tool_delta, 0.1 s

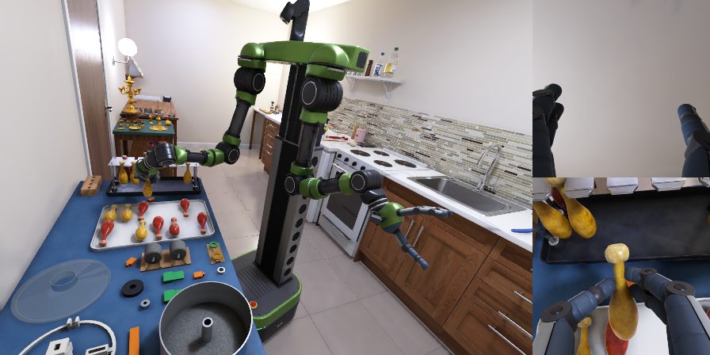R -482 526 1028, -25 79 57, 92 2 38, 9, tips 0 -14 144, 12 10 146, -12 15 147. L 465 311 490, 47 -8 -88, 4 100 -7, 126, tips 0 75 145, 12 -74 147, -12 -74 147. Base. Camera 652, 6 39 92, 99 -15 0

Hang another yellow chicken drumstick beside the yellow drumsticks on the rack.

R515491506498526500491t500522489i500483492m500480491 L500500500500500500500 B500500500
